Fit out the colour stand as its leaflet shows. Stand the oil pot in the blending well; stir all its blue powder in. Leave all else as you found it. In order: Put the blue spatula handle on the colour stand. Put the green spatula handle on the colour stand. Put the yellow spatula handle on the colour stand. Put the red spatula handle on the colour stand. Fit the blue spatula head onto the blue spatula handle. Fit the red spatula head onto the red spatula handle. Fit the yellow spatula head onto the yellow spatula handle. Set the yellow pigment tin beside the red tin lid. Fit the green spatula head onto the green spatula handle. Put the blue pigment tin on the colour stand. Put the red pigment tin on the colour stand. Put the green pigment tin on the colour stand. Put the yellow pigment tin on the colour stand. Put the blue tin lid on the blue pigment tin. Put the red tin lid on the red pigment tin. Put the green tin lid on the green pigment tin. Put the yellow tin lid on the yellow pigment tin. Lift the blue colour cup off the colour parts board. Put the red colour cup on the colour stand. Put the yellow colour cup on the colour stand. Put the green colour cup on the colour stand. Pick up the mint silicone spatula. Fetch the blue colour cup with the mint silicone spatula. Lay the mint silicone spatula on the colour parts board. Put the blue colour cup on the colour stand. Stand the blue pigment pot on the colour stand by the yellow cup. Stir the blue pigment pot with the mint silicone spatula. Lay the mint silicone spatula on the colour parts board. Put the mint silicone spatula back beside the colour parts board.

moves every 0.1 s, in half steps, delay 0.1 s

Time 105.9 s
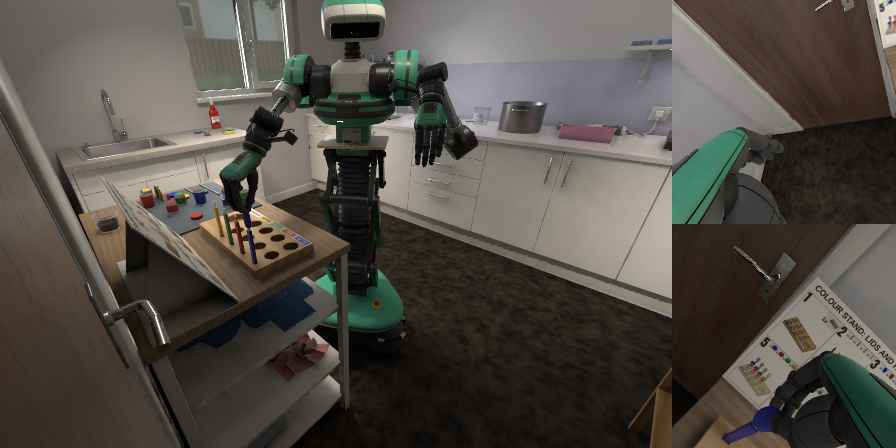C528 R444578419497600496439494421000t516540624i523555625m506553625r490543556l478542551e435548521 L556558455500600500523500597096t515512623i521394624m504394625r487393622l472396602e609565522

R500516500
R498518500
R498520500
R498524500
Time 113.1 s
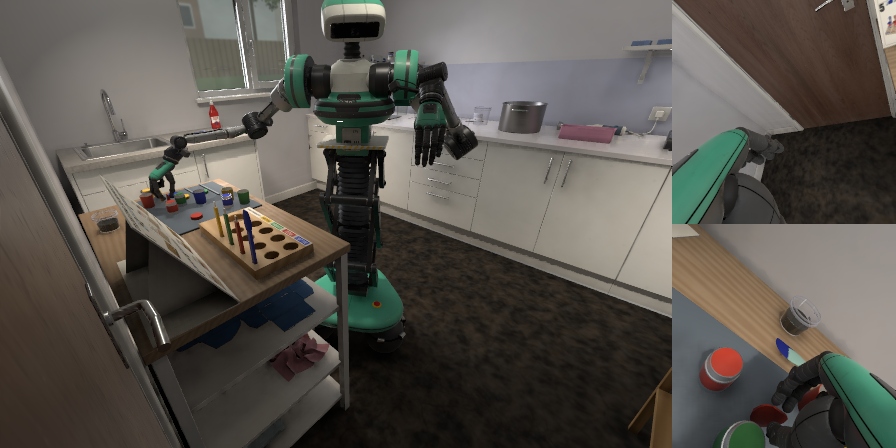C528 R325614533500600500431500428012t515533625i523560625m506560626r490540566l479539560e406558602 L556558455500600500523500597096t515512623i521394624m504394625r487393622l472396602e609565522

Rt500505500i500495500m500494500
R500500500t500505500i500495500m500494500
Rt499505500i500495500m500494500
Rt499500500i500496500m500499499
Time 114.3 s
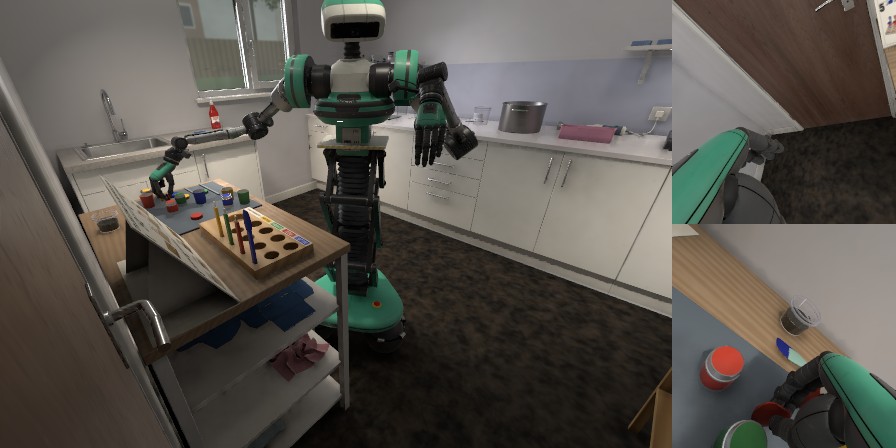C528 R325612533500600500431500428001t515538624i524554625m506554626r490540560l479539555e406557603 L556558455500600500523500597096t515512623i521394624m504394625r487393622l472396602e609565522

R513422487r500501497l500500498
R526412474
R541412459
R557422446502502500500r499501498l500501499
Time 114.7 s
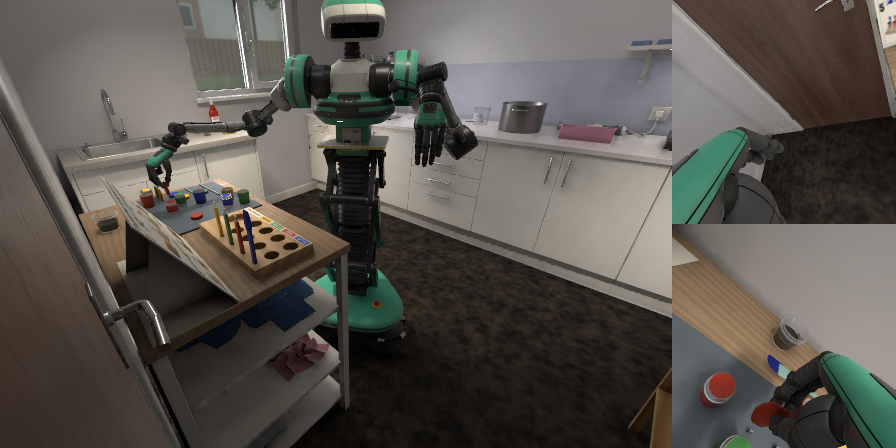C528 R329596528499600499431499428001t515538624i524554625m506554626r491541558l479539553e405555605 L556558455500600500523500597096t515512623i521394624m504394625r487393622l472396602e609565522

R566432438e488484497
R570442431
R573452429500500498500r500501499l500501499
R575458427
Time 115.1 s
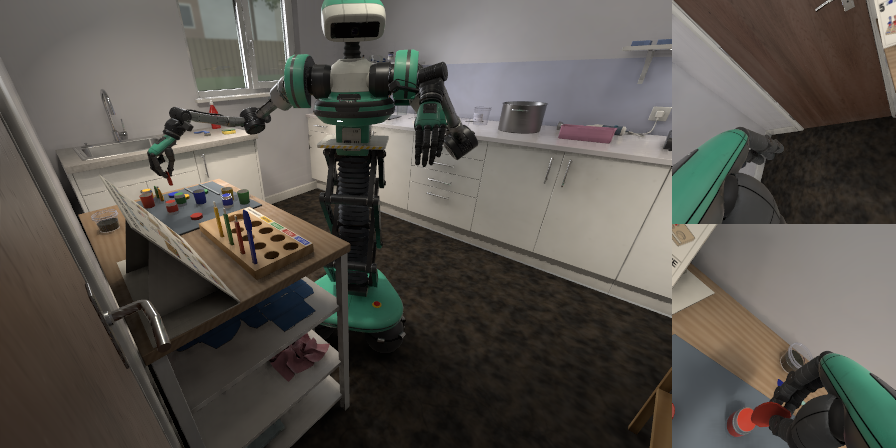C528 R343584515499600500430500429001t515538624i524554625m506554626r490542556l478540552e402552604 L556558455500600500523500597096t515512623i521394624m504394625r487393622l472396602e609564522

R577464427
R577468427
R579472425500502500500
R579474423e469466456
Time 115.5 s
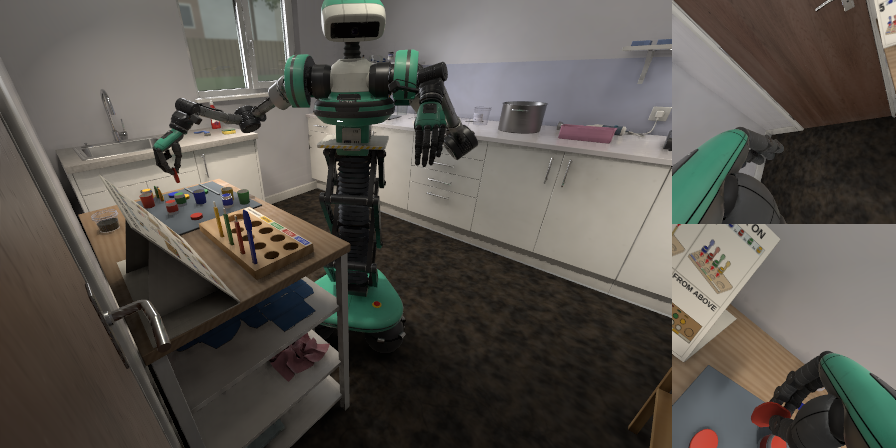C528 R359577500499600500430500429001t515538624i524554625m506554626r490542556l478541551e398549597 L556558455500600500523500597096t515512623i521394624m504394625r487393622l472396602e609564522

R579476423
R577480425
R577480425498502498500
R577484425
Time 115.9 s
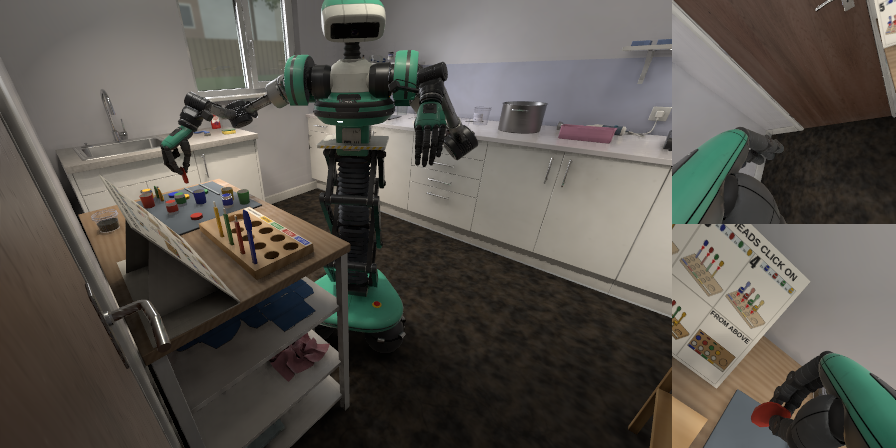C528 R375573485499600500429500430001t515538624i524554625m506554626r490542556l478541551e393543585 L556558455500600500523500597096t515512623i521394624m504394625r487393622l472396602e609565522

R579486423
R581488421
R581486421
R581488421500500500500
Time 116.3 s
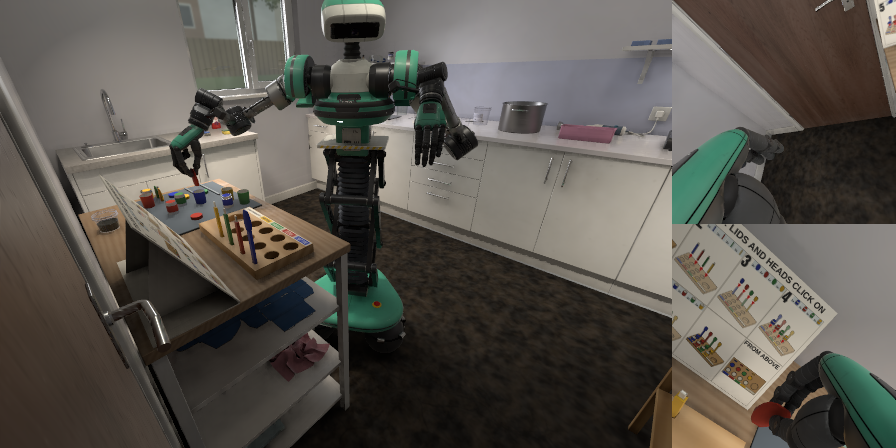C528 R392570469500600500429500430001t515538624i524554625m506554626r490542556l478541551e398549567 L556558455500600500523500597096t515512623i521394624m504394625r487393622l472396602e609565522

R583490420
R583492422500502500500
R581494423
R581496421
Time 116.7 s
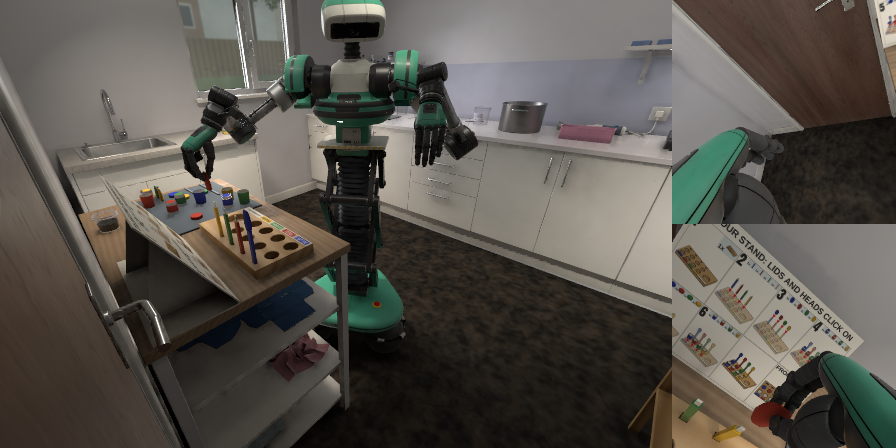C528 R409568453500600501428500430001t515538624i524554625m506554626r490542556l478541551e407552547 L556558455500600500523500597096t515512623i521394624m504394625r487393622l472396602e609565522

R581500421498500500500
R577508425
R572518429
R558524444
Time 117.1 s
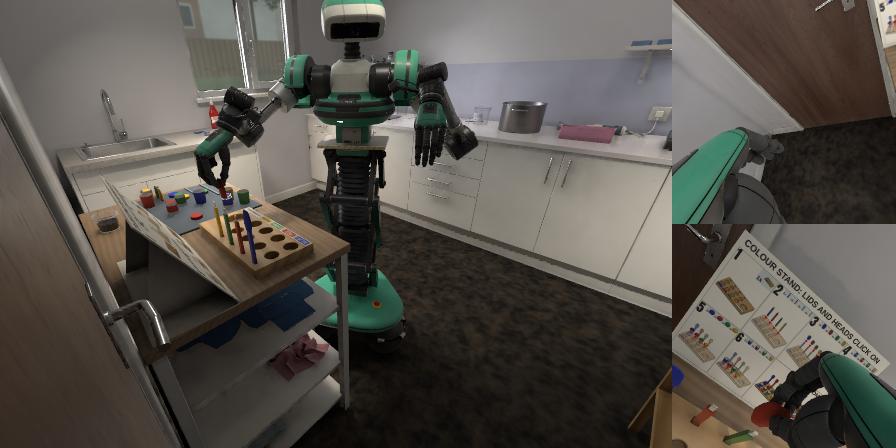C528 R423569439500600501428500430001t515538624i524554625m506554626r490542556l478541551e416551535 L556558455500600500523500597096t515512623i521394624m504394625r487393622l472396602e609565522

R538528465
R517526483498502500500t503520492i497489496r500501500l500501500
R506520494
R502510498
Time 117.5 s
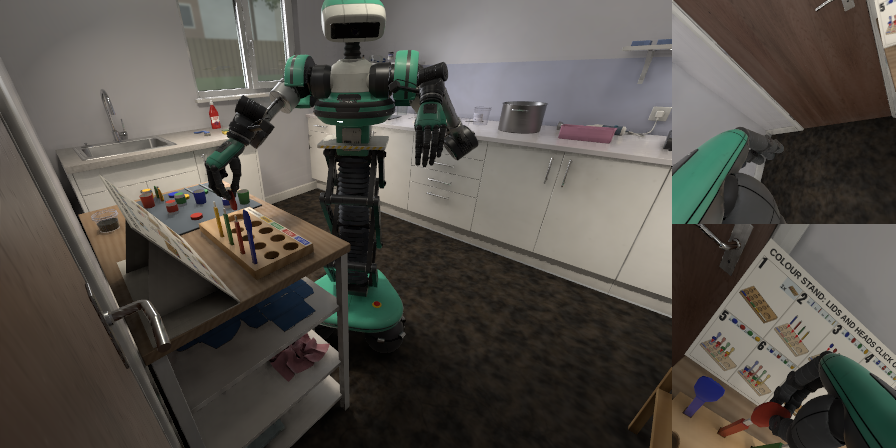C528 R430574432500600500428500431001t516538624i524554625m506554626r490543556l478542551e424551529 L556558455500600500523500597096t515512623i521394624m504394625r487393622l472396602e609565522

R502504500
R502502500
hold
hold
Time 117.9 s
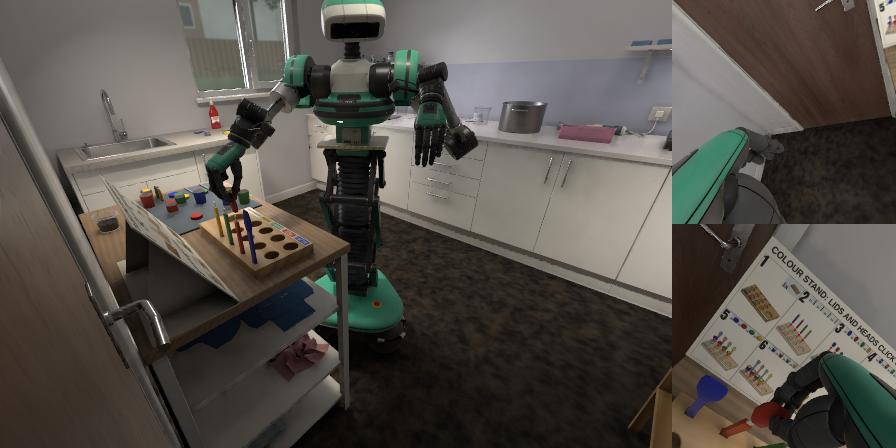C528 R430575432500600500428500431001t516538624i524554626m506554626r490543556l478542551e425551529 L556558455500600500523500597096t515512623i521394624m504394625r487393622l472396602e609565522

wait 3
R500502500498500502500
R500506500496500504500
R500508502494500504500
R500508502492500505500
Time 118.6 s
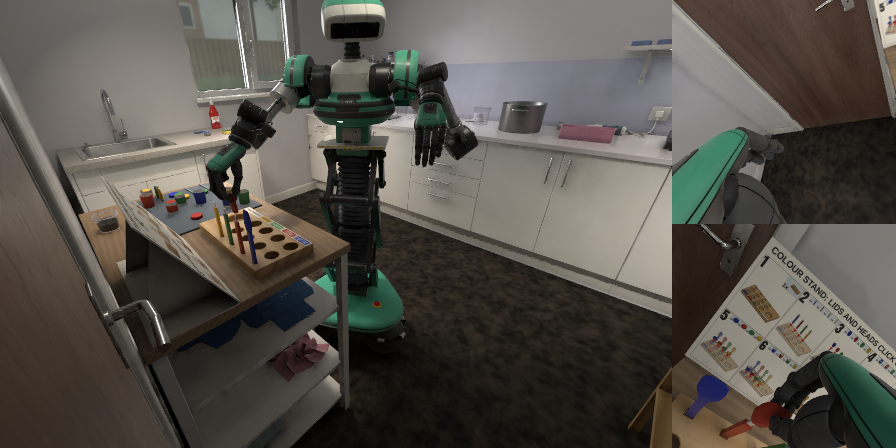C528 R430576432498600498428497431001t516538624i524554626m506554626r490543556l478542551e424552530 L556558455500600500523500597096t515512623i521394624m504394625r487393622l472396602e609565522

R500510502
R500510500
R500508500
R500508500
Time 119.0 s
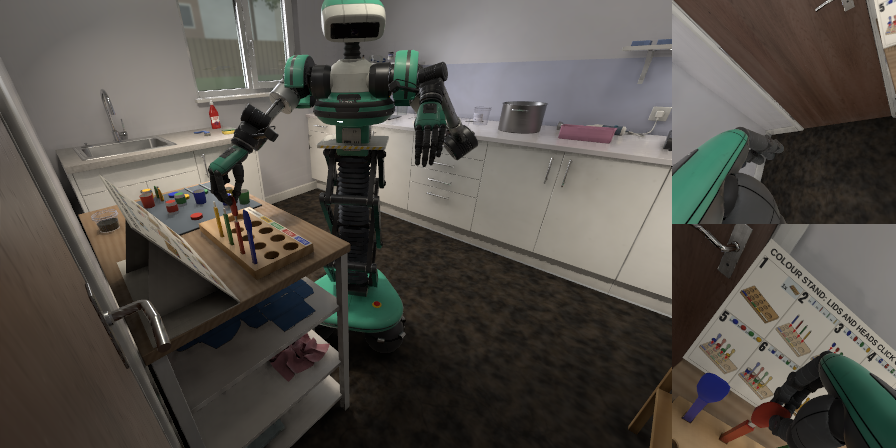C528 R430578432497600495428494431001t516538624i524554626m506554626r490543556l478542551e424554531 L556558455500600500523500597096t515512623i521394624m504394625r487393622l472396602e609565522

R500510500
R500510500
R500512502
R500514502
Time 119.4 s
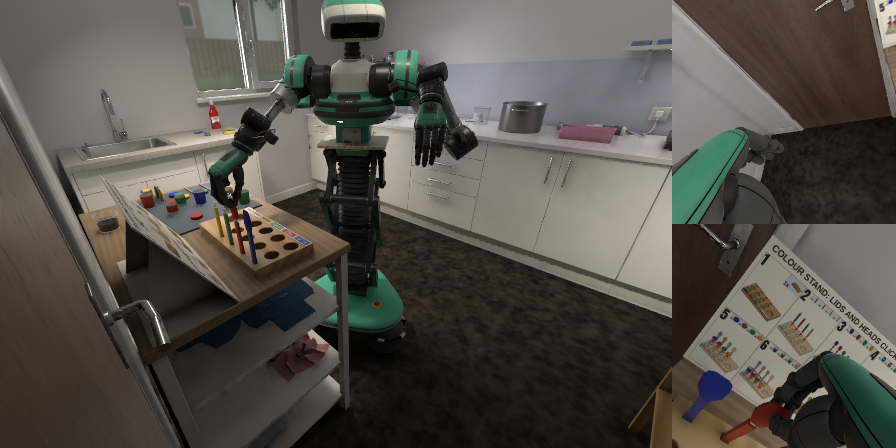C528 R430580432497600495428494431001t516538624i524554626m506554626r490543556l478542551e424554531 L556558455500600500523500597096t515512623i521394624m504394625r487393622l472396602e609565522

R500516500
R500516500i497489495m500491495
R500516500
R500518502e496500502
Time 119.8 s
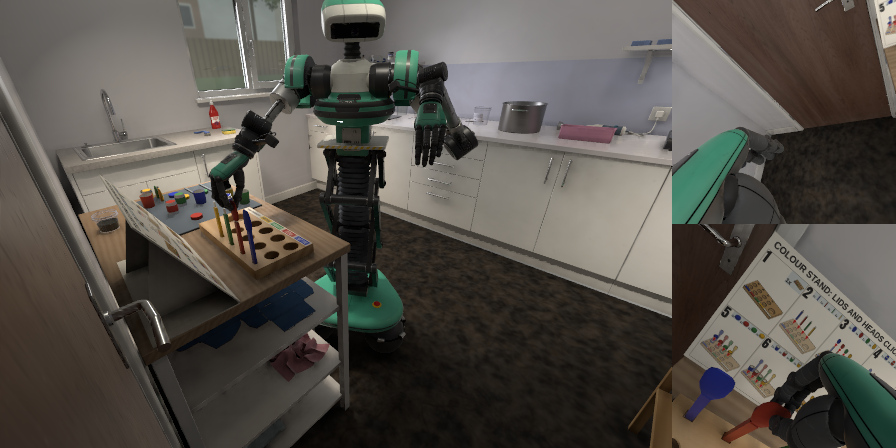C528 R430582432496600495428494431001t516538624i523554625m507554625r490543556l478542551e424555532 L556558455500600500523500597096t515512623i521394624m504394625r487393622l472396602e609565522

R500522500
R498524500
R498522500
R500522500
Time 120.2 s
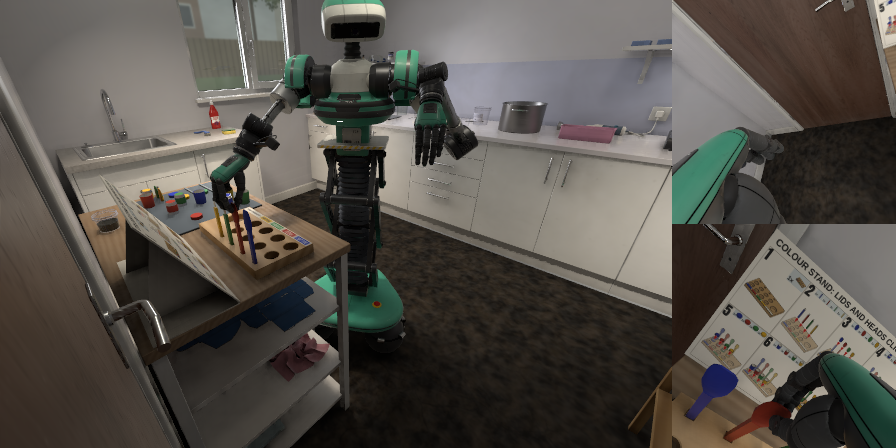C528 R430583432496600494428493431001t516538624i523554625m508554625r490543556l478542551e424555532 L556558456500600500523500597096t515512623i521394624m504394625r487393622l472396602e609565522

R500522500
hold
R498522500
R498502496500500500500
R498502498502500500500
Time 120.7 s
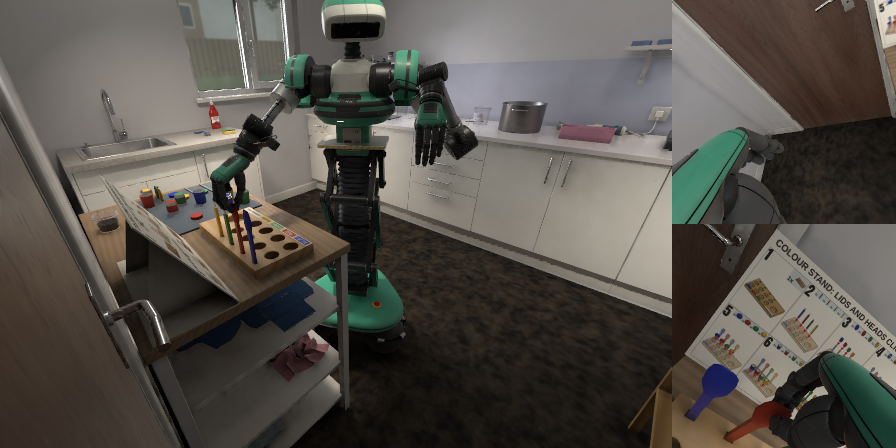C528 R430583432496600494428493431001t516538624i523554625m508554625r490543556l478542551e424555532 L556558456500600500523500597096t515512623i521394624m504394625r487393622l472396602e609565522

hold
hold
R500504502
hold
